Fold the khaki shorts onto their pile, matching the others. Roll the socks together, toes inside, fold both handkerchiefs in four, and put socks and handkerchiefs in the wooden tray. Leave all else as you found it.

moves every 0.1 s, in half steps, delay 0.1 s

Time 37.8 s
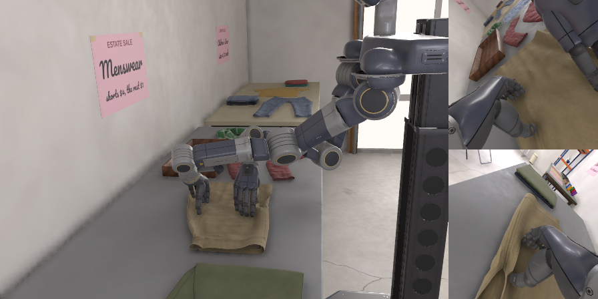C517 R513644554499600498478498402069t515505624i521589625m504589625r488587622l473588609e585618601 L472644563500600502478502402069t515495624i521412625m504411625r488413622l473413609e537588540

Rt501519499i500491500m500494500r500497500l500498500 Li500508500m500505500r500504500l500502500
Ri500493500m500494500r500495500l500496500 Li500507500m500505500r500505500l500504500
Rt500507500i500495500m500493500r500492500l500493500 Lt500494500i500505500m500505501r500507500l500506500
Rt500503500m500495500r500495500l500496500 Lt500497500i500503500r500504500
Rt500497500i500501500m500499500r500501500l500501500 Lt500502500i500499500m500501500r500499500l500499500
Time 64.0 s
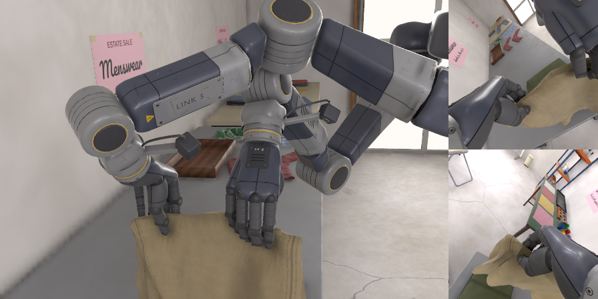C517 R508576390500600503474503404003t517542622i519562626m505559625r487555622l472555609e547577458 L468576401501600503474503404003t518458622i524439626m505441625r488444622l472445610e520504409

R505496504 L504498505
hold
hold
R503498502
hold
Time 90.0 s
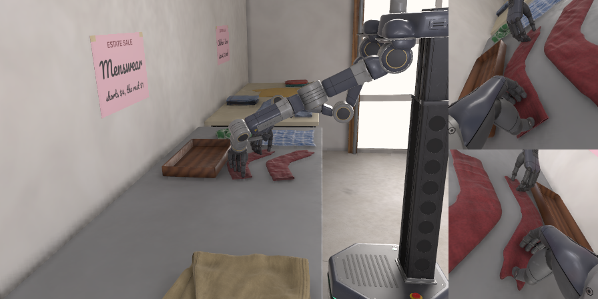C517 R539644706498600498424497435044t515517624i521576625m504576625r487577622l472579609e632603710 L510644640500600503505503400044t515483625i521424625m504424625r487424622l472422610e577566622

Rt500501500r500497500l500497500 L502500501t500498500i500501500m500501500r500503500l500502500
R500502497t500509499i500496500m500498500r500494500l500494500 Lt500496500i500503500m500503500
R498502496t501521496i499490499m500495499 L503500502t501489498i500505499m500503499r500505500l500506500
Rt503532491i499484497m500491498 L503500502t502478495i499511498m500506498r500505500
R498500499t504536486i499480494m501488497r500496500l500496500 L502500504t503468490i499516496m500509498r500504500l500505499
R498498499t502520492i500486496m500490498r500494500l500494500 Lt503472489i499516496m500509498r500504500l500503500
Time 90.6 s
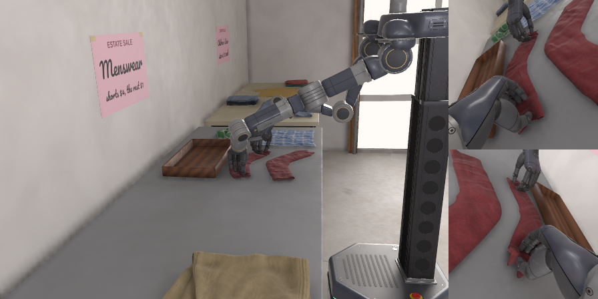C517 R538645706498600498424497435008t517543618i520563623m504569624r487571622l472573609e631603710 L509644640500600503504503400021t516466622i521433624m504429624r487430622l472428610e577566622

R500498497t500504500i500493499m500494500r500493500l500493500 L503498502t501485494m500508498r500505500l500505500
R500498497t500499501i500494499m500498500l500495500 L503498502t499500502i500504500m500504500r500506500l500506500
R500498497t499494503i500497500m500500501r500498500l500498500 L503498502t498525509i501492503m500496503r500499500l500499500
R500498497t498487505i500501500m500502501r500501500l500501500 L503498502t498523508i501493503m500496503r500499500l500499500
R500500497t498482506i500505502m500504502r500503500l500503500 L503498502t499517505
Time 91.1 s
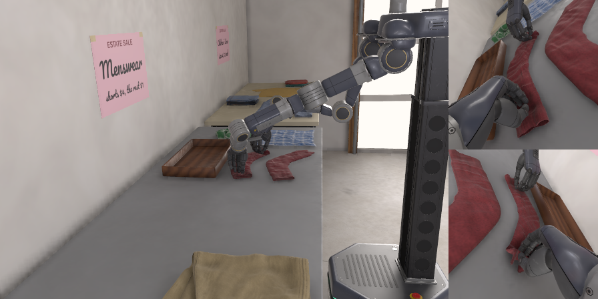C517 R538644705498600498424497435002t517545619i521560624m504562624r487564622l472566609e631603710 L509645641500600503505503400011t516462622i521438624m504435624r487434622l472432609e577566622

R500500497t499487505i500504502m500501502r500501500l500501500 L505498504t499504502r500503500l500503500
R500498497t499493502 L502500504t500496500i500501500m500501500r500506500l500506500
R500500497t500499501i500499501m500498501r500497500l500497500 L502500504t501490498i500505499m500502499
R498502499t501509498i500496499m500498499r500494500l500493500 L503500502t502482494i499509497m500505498
R498502499t502517495i500492497m500497498r500494500 L503500502t503476490i499513495m500507497r500502500l500502500
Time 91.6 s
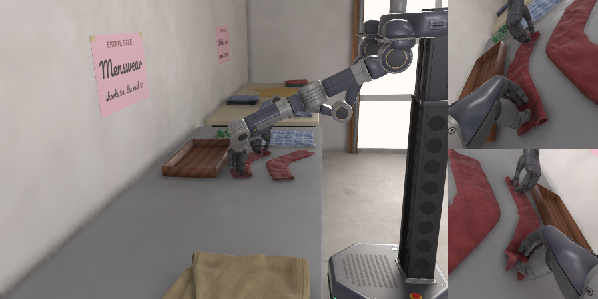C517 R537644705498600498424497435017t515530624i521563626m504563625r487564622l472566609e630603710 L509644642500600503505503400012t516463623i521438625m504436624r487439622l472437609e577566622

R500500497t502524492i500489496m500495498r500495500 Lt503477489i499513495m500507498
R500500497t502520491i500490496m500495498 L503498502t503478488i500514495m500506498
R500498497t503524488i499486495m500493498l500499500 L503498502t504474485i500517493m500506498r500501500l501501500
R500498497t504526485i499483493m500492497r500499500l500498500 L502498504t504474484i499520492m500506498r500502500l501502500
R500500497t504527484i499481492m501492497 L502498504m501507498r500503500l500503500
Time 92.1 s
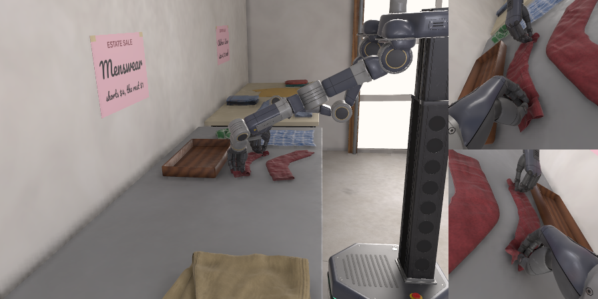C517 R536644704498600498424497435000t516546620i521559624m504559624r487558622l472560609e630602710 L509645643500600503505503400000t516451619i522440624m504443622r487441622l472439609e577566623

R500500497t505529482i499479491m501491496r500498500l500498500 L503498502t505475484i498522491
R500500497t505530481i498477490m501490496l500498500 L503498502t506473483i500524490m501508497r500502500l500502500
R500500497r500498500 L503498502r500502500l500502500
Rt505529481i496476490m500489496r500498500l500498500 Lt506473482i501526489m501508497
Ri498476489m500489495 Lt504473482m500508497r500502500l500502500
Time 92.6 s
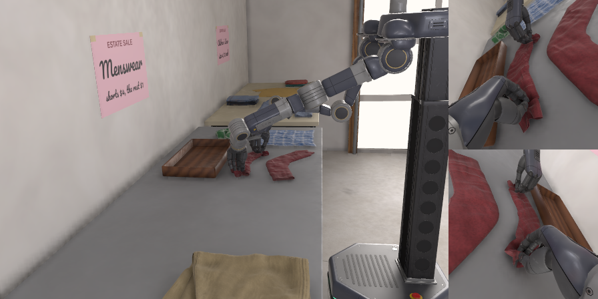C517 R536644704498600498424497435000t516548620i522559625m504558624r487555622l472557609e629602710 L509644644500600503505503400000t518449619i524439625m504446622r487445622l472443609e577566623

Rt505530480i497476489m501488495r500498500
R501500498t506531480i497475488l500499500 Lt503473482i495526488m500507497r500502500
L504500501t503473482i495527488l500501500
Rl500499500 Lm501507497l500502500
Rm500487494r500499500l500499500 Lt503478485i496529487r500501500
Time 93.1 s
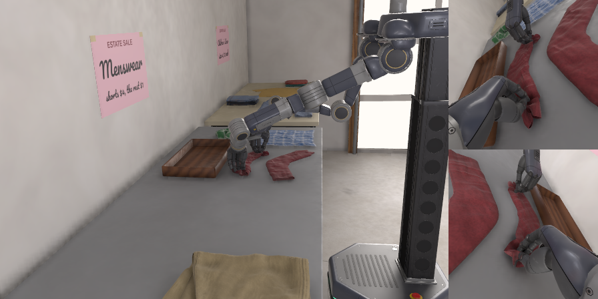C517 R535644704498600498424497435000t516549620i523559625m505558625r487553622l472555609e629602710 L509644644500600503505503400000t518442616i523438626m504449622r487447622l472445609e577566623

Rt505531479i496474488 Lm501505498r500501500
Rl500499500
Lr500501500
Rr500499500 Li498530486l500501500
hold
Lm500505497
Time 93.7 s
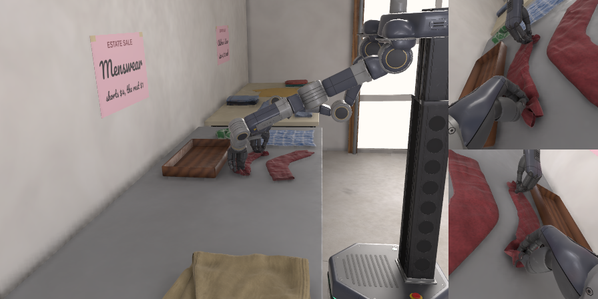C517 R536644703498600498424497435000t515549620i522559626m503557625r487552622l472554609e629602710 L509644644500600503505503400000t517441616i522438627m504450622r487448622l472447609e577566623

hold
Lt504480486
Lt506482487i496523489r500501500
Lt506482487
Li497520490
hold
